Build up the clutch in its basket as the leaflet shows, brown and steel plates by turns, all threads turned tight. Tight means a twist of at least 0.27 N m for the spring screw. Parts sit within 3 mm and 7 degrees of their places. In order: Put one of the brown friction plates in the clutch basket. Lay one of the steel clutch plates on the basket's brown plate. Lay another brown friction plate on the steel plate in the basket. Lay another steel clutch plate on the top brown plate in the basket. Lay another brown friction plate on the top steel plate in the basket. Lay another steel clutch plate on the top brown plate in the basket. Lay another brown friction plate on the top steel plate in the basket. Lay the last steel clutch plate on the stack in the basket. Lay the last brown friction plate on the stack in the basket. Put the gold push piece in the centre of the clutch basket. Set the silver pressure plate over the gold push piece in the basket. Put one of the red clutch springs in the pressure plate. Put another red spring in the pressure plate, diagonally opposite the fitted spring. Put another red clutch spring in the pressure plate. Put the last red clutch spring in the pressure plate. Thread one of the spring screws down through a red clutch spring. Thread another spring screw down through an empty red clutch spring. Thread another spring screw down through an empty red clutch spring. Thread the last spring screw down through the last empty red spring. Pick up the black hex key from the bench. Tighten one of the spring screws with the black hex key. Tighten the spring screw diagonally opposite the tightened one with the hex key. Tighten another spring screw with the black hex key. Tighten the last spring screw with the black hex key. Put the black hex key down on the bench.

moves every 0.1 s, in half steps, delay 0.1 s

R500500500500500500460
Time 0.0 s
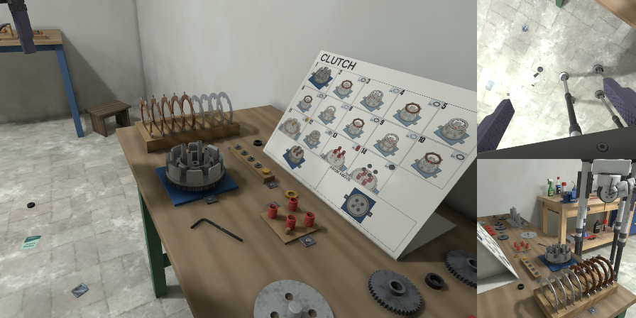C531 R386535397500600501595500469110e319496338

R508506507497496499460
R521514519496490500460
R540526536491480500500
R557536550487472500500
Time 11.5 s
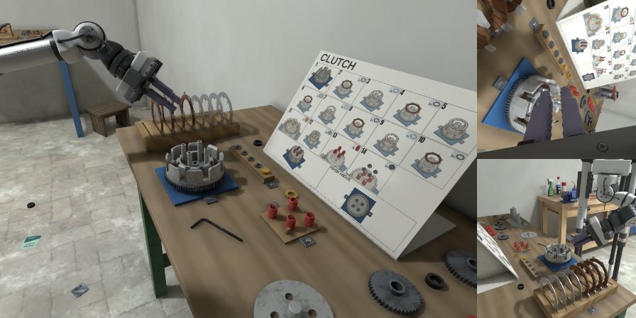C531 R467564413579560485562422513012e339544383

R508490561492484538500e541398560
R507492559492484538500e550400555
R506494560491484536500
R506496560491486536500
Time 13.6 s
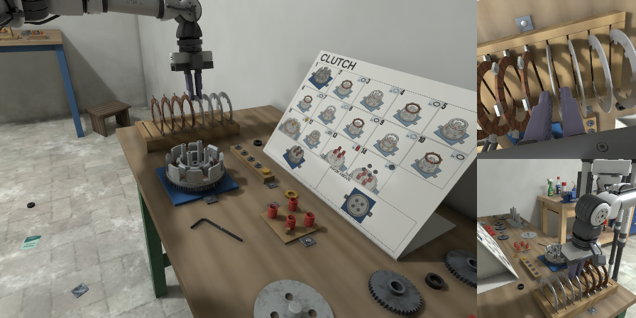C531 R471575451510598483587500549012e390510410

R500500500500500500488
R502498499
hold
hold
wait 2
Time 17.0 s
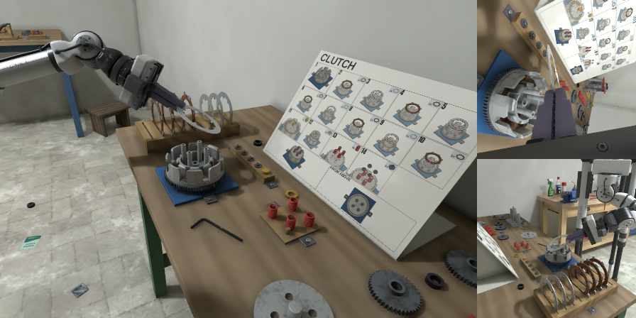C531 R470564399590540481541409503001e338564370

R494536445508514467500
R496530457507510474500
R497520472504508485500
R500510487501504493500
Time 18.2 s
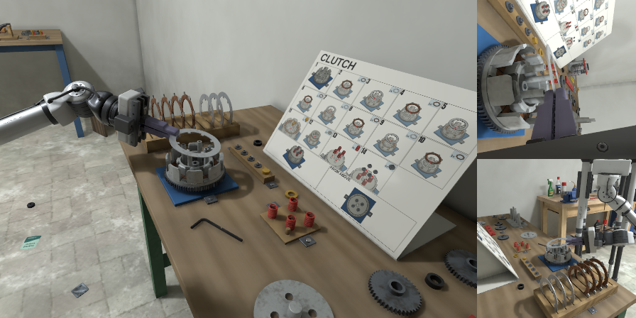C531 R470574388594521473520402495001e341583353

R498526501
R502522499e500502496
R500516500
R500512500
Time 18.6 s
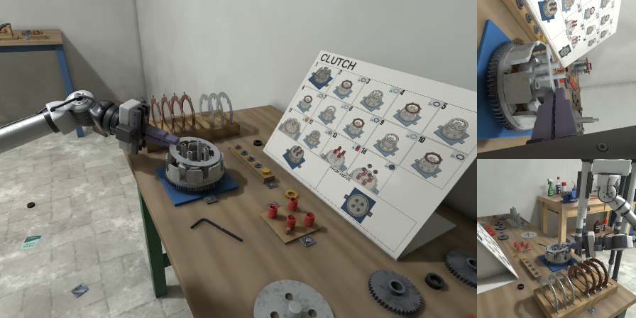C531 R469579389594521474520402495001e342584351

hold
R500502500
hold
hold
R500500500500500500511
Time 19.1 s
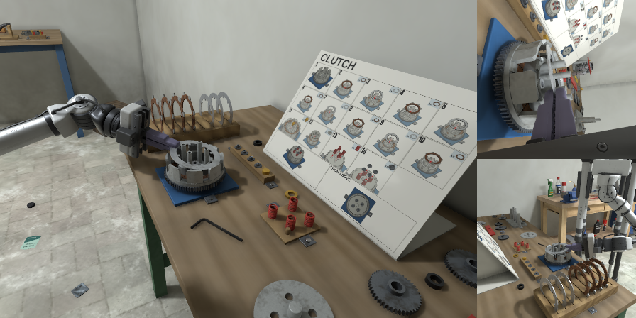C531 R469580389594521474520402495001e342584351

hold
hold
hold
hold
hold
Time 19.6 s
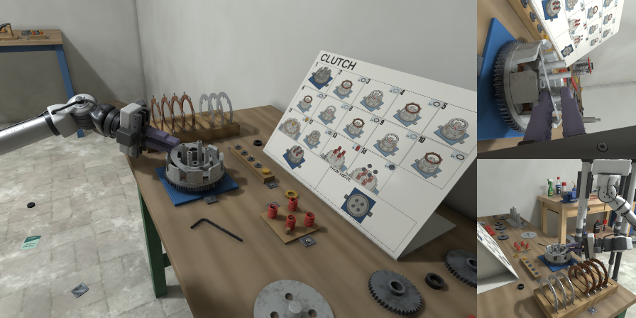C531 R469580389594521473520402495012e342584351

R496498502
R490496503
R481494507
R476490510499500503500
R471480519496498509500
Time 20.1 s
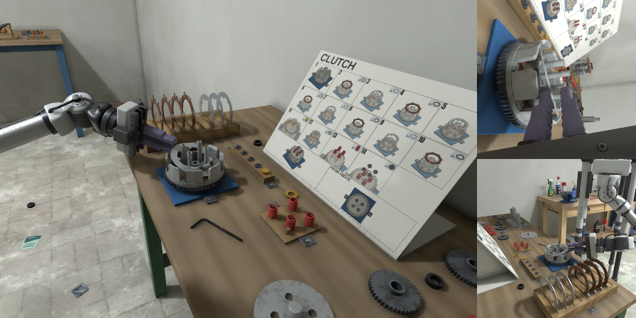C531 R466579390594521474521402495012e340583350

R475466531492496520500
R479456542490492530500
R481452550489490535500
R481456552487488536500
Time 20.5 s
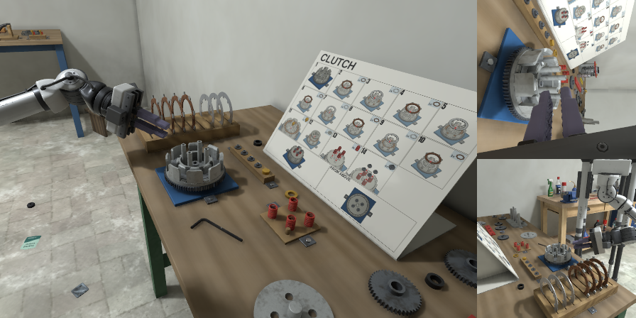C531 R461571397590536476538407502012e335569361

R481464552485488537500e485390573
R481472552485488537500
R480474553486488539500
R479478551488488538500
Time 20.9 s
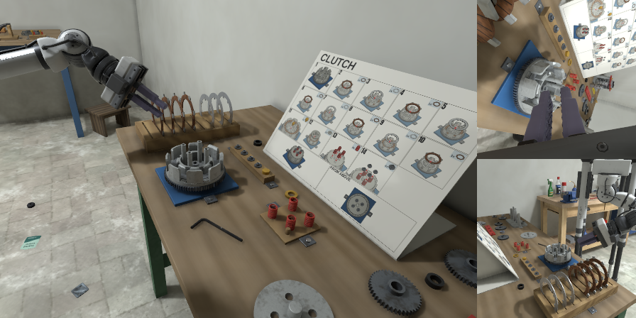C531 R458565408580556478560421515012e334548375

R479482551487488536500
R479486551485488537500
R477488552485490537500e529412544
R478490549486490539500
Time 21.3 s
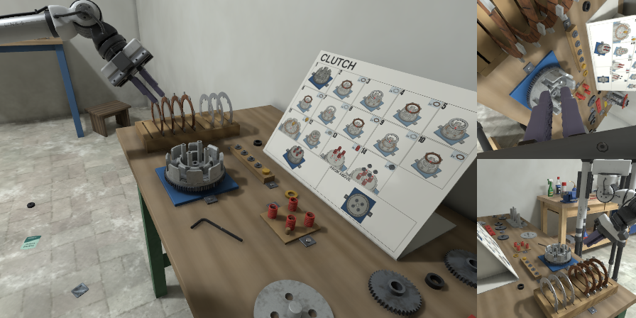C531 R453562418565573478576441527012e338530384

R476494550488488538500
R478498549488488538500
R476502550485488537500
R477506548486490539500
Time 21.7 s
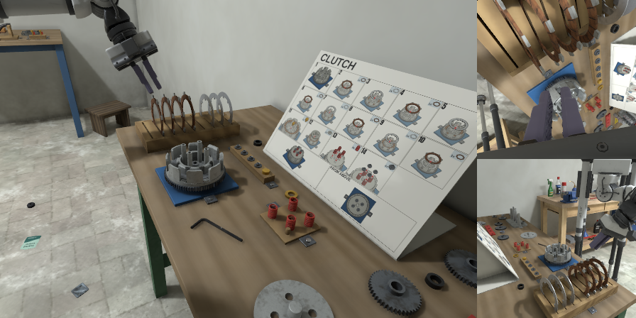C531 R449562428546585474586465538012e346516392

R477512548486488539500
R479520547487490536500e559464533
R480530544488490533500e561474532
R484536530491492527500
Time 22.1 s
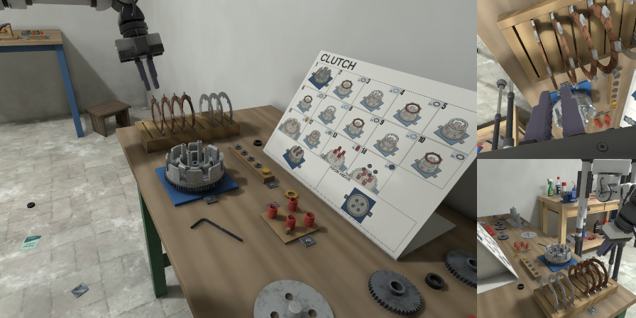C531 R444565438526591468588492547012e358509399

R493540513496494518500
R501540497497498508500
R505534493
R505520493
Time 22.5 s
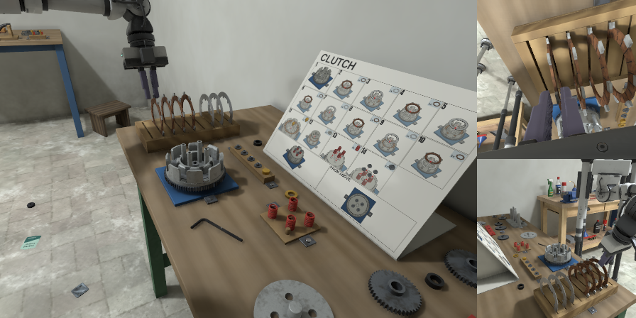C531 R444573439519592466587500549012e362511401

R503508496
hold
hold
R500502500501500502488
hold
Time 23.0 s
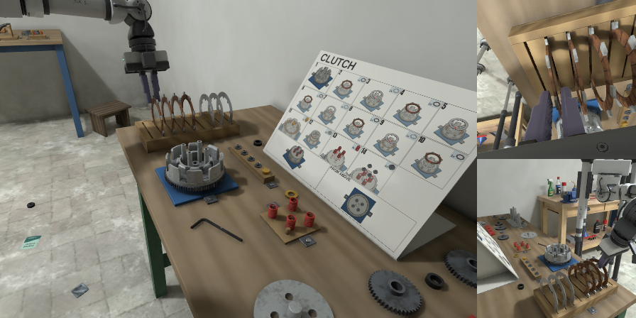C531 R444574438519592467587500549012e362511401

hold
hold
hold
hold
R500490500
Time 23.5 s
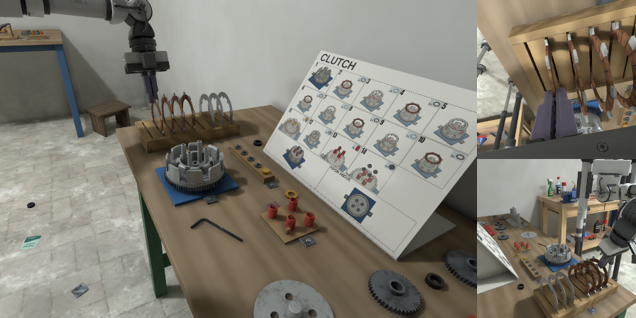C531 R444574438518593467587500549002e362511401

R500478500
R500462500
R500448500e502470495
R500428500e503458492
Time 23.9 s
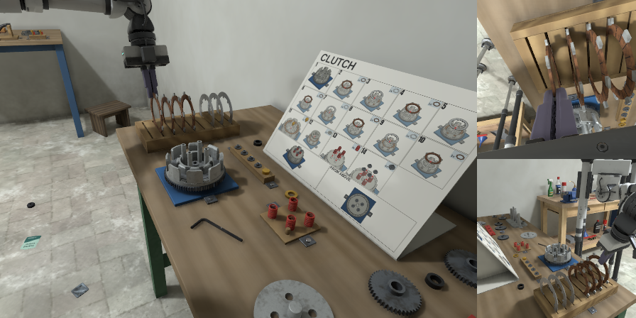C531 R444568438518593467587500549002e362508401

R500412500502500499500e504454491
R503402496501500497500e501456488
R504404491501502493500e497460486
R512420480505506484500
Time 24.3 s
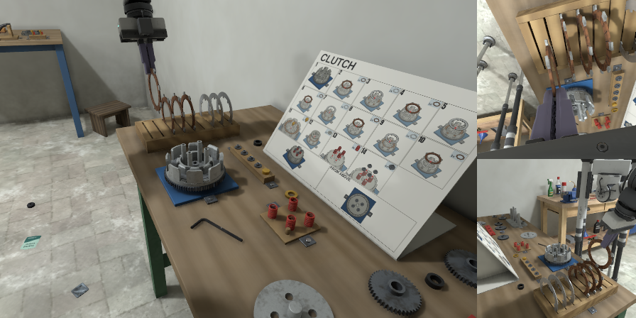C531 R444549438520593468587498549002e362499398

R520440468510508475500
R524462459511510470500
R525478456511510465500
R525492456511510465500
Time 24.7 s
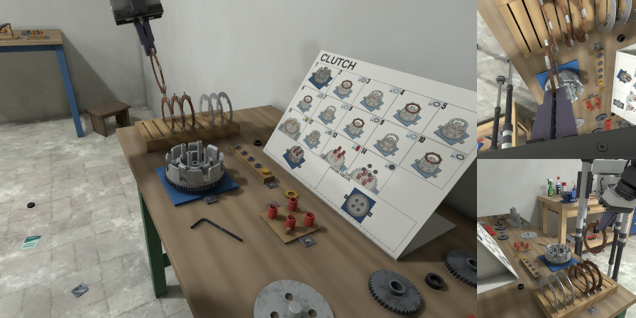C531 R449540430536589473588478542002e354500394

R525500456513510464500
R526506453513510464500e449552474
R526510453512512462500e454560476
R524514454511512465500
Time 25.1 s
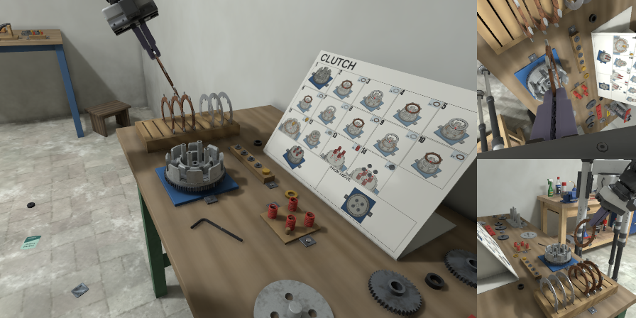C531 R454541421555580478582453533002e344510389

R524518454511510465500
R526522453513510464500
R524526454513510464500
R524532454513512464500
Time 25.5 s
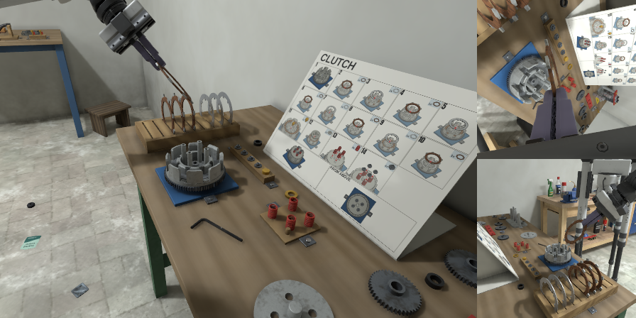C531 R459545412572566479569431522002e337527384

R524534454511512465500
R523538452511510465500e487600462
R521544453513510464500e493604454
R522550451513510464500
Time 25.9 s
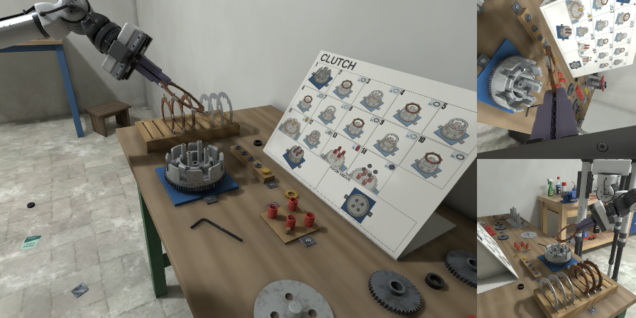C531 R464552402585549479551415510002e334547376

R522556451513512464500
R520568452512512467500
R519574454512510467500e525618420
R518568460511508472500e524594427
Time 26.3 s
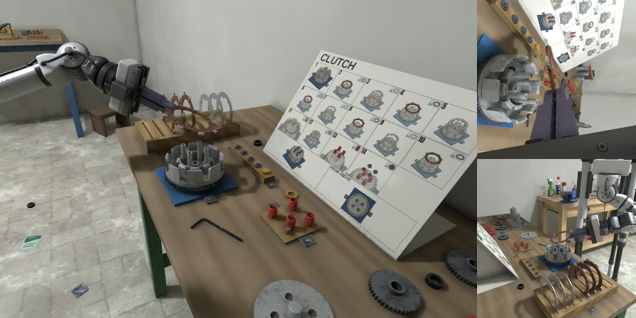C531 R468565393593529475529404499002e338572362

R511552470508506480500
R505530484504504489500
hold
hold
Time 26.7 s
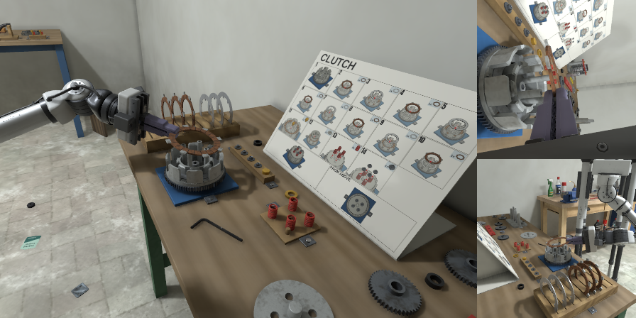C531 R470572388594520474519402495002e341582354

hold
R500508500
R502518499
R502526499503502501500
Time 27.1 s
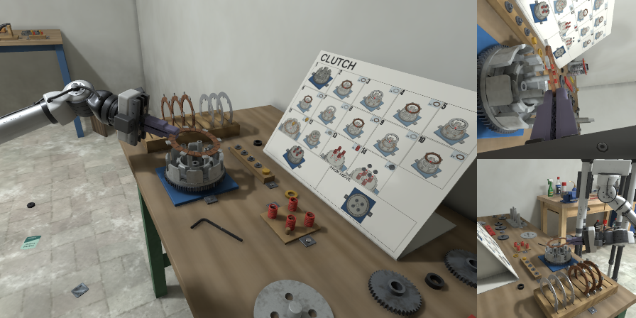C531 R470573388594520473520402495002e341582354

R500530500
R498528501
R500522500
R500516500
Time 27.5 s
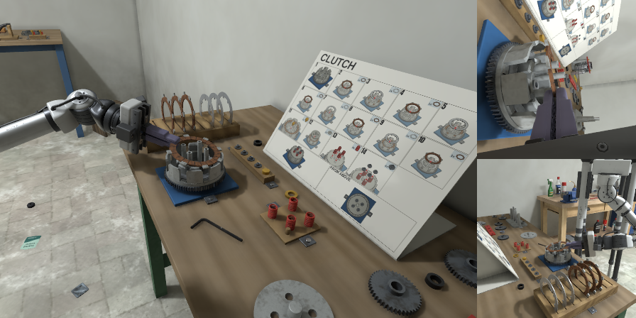C531 R470579388594521473520402494002e342584352

R500512500
hold
hold
hold
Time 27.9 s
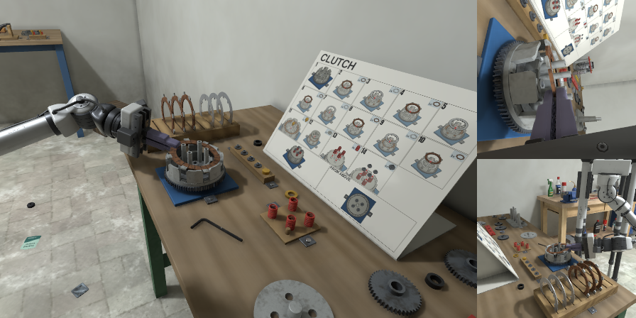C531 R470580388594521473520402494002e342584351

R500500500500500500510
hold
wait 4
R496498502
R490496503
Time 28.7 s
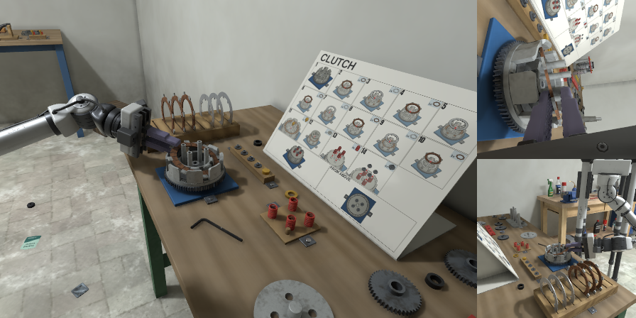C531 R470580388594521473520402494012e342584351

R482496505
R474494506
R473490514499498503500
R480482522497496508500
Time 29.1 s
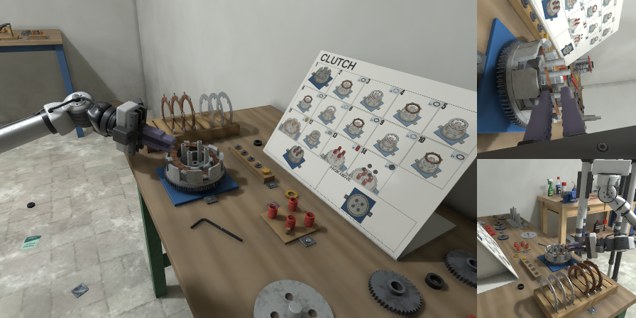C531 R466579390594521473520402494012e340583349

R492472533495494516500
R504460547493490526500e481424581
R513456561492486533500e485398604
R517456565492486538500
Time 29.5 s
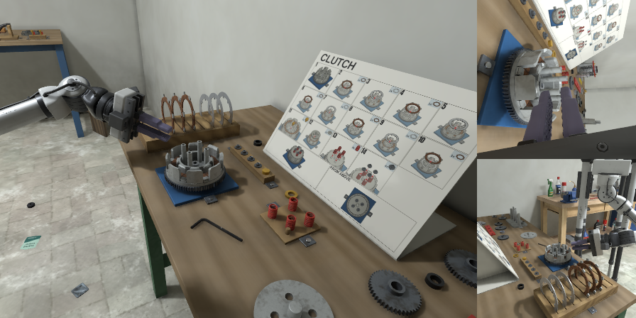C531 R465573397592533477534406499012e337570363

R517464565492484538500
R516470566489484537500
R516476566489484537500
R516478566491484536500e535392574
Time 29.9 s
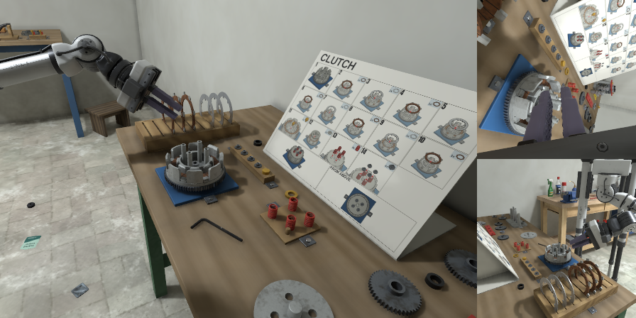C531 R468566410582555483556418509012e340547382

R515482564492484538500e546392569
R512484563492486538500e550398560
R512488563490486539500e559406555
R512490563491484536500e567414549
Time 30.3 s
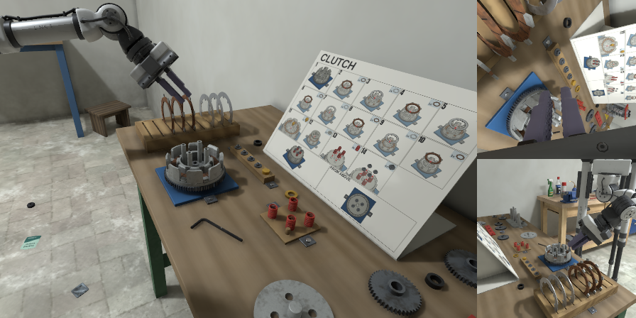C531 R471563423567573487574436520012e350527395

R514494563491484536500
R512496563492486538500
R512500563490486539500
R512502563492486538500
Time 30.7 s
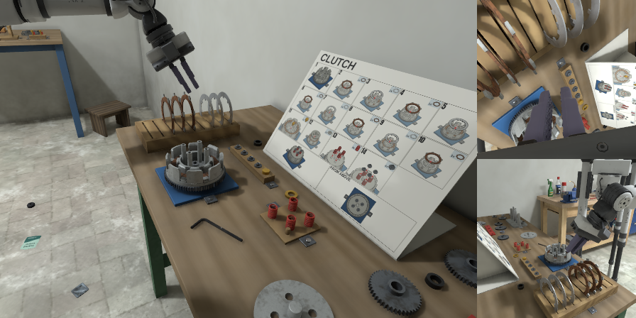C531 R473562436547587487585459532012e366514404

R511508562492484538500
R511512562492484538500e602466525
R511520557491486536500e607476522
R512528555492488533500
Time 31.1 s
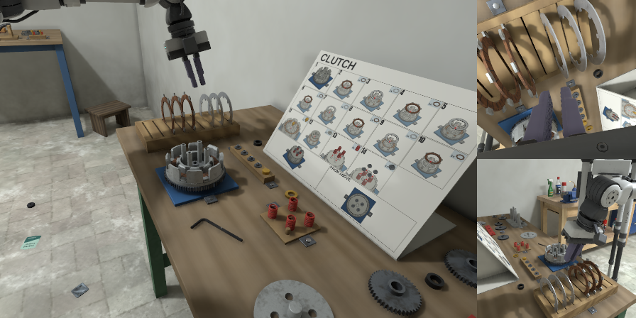C531 R476564449524596485589484543012e386507409

R509536540494490528500
R506544521497492517500
R504542507
R502536499501500502500
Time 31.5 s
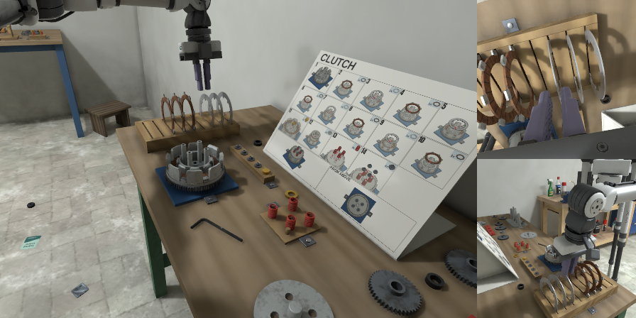C531 R477571455510598483587500549012e398510411

R503522496
hold
R500502500
hold
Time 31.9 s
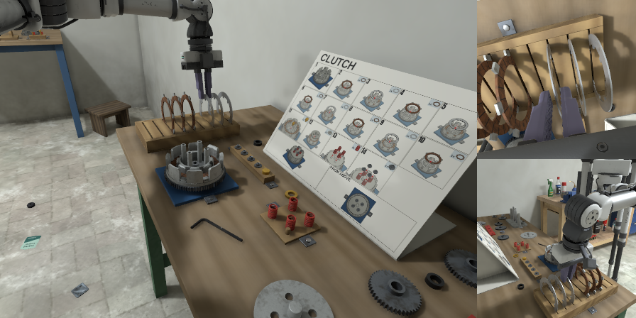C531 R478575455509598483587500549012e399512411

hold
R502500499500498500488
hold
hold
hold
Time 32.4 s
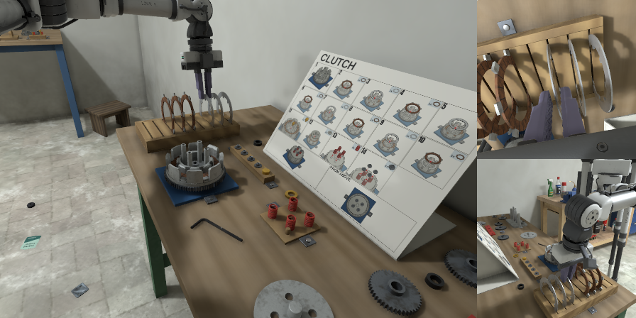C531 R478575455509598483587500549012e398512411

hold
R500498500
R500490500
R500478500
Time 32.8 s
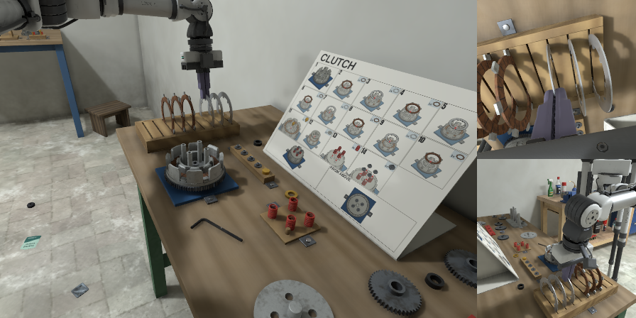C531 R478575455509598483587500549001e398511411

R500460500e503476496
R500446500e504470496
R500424500e505462493
R499410498500502500500e506456490
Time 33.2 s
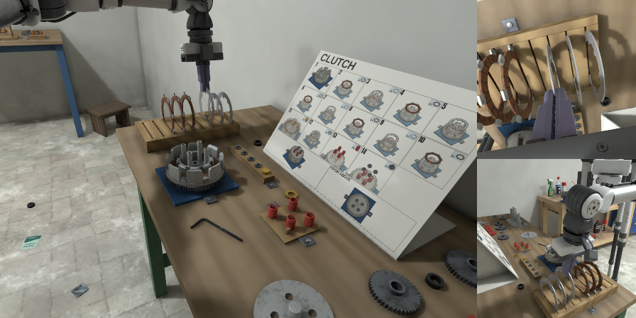C531 R478566455509598483587500550001e399506410

R499404494501502497500
R500414487503504492500
R497444472504506482500
R496474457507510474500
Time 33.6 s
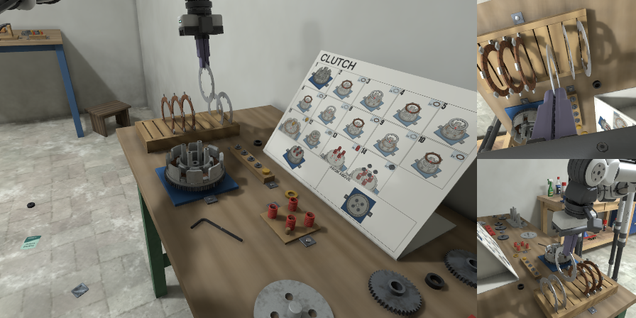C531 R478548453513598484588496548001e395499408

R493500445508512467500e400510488
R494510440507514465500e398522484
R494516440506514463500e402538483
R494518440508514462500e407546480
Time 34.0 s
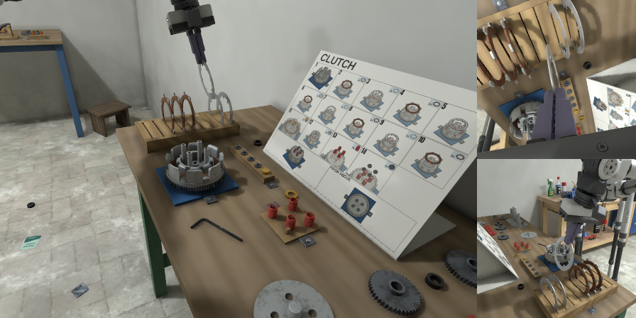C531 R477548442533594487588474539001e375503405

R494520440509514464500
R493520438509516464500
R493522438508516462500
R492524439508514462500
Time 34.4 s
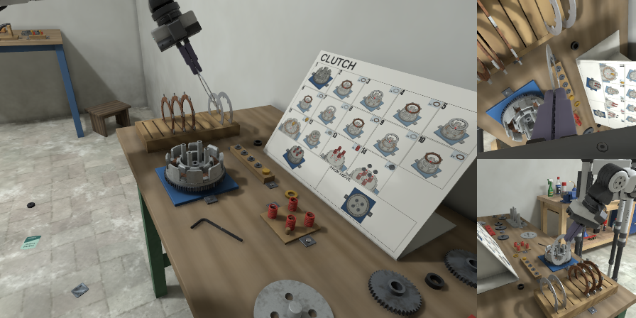C531 R476552430554583488582451528001e358515400

R493524438508514462500
R493524437509514464500e437586456
R493526437509514464500e450590454
R491528437507514465500e456598448
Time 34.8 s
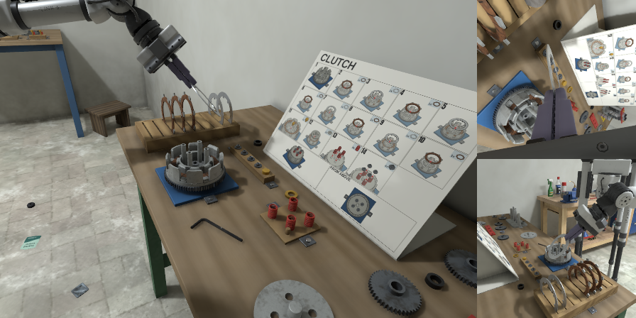C531 R474556417573568487569429517001e346533391

R491530437506516463500e460612439
R491530437508516462500
R490532436509514464500
R490534436509514464500
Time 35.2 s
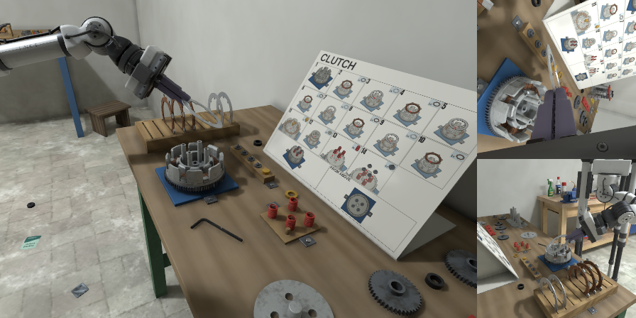C531 R472562405586548482550413506001e339556378

R490538436509514464500e495614406
R489540438507514465500e505608403
R492534448508512471500e509584417
R494526462504510478500
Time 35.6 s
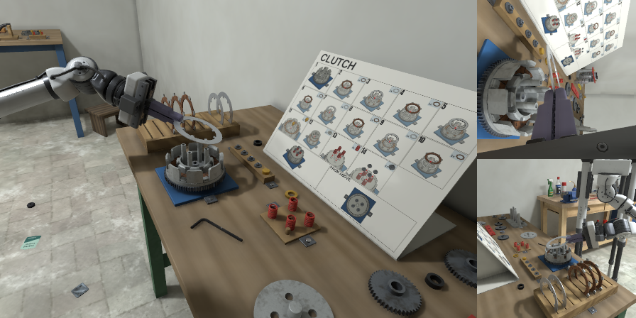C531 R470569392593527476527404498001e340577359

R496514479503506487500
R498506492
hold
hold
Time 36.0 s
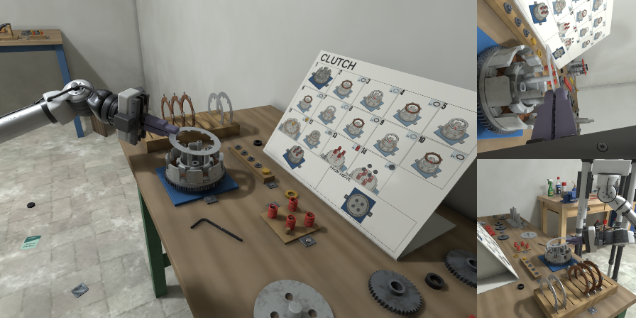C531 R469572389594520474520402495001e341581354

hold
R500508500
R500518500
R500526500500502500500
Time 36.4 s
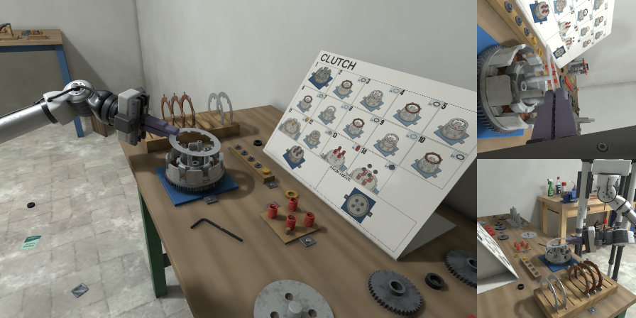C531 R470573388594520473520402495001e341582354

R498530501
R498528501
R500522500
R500516500
